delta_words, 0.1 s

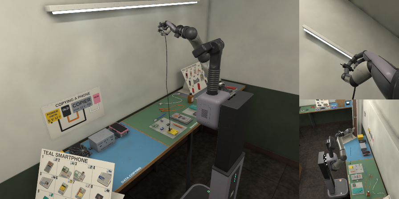R 48 157 1256, -83 43 37, -26 -87 42, 2, tips 15 28 90, 16 46 91, 5 39 52, -8 36 46. Base. Camera 917, -2 44 90, 100 5 0

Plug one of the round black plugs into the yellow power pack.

R right 0 close 2t502511495i501490494m500500500r500500500 B500500500
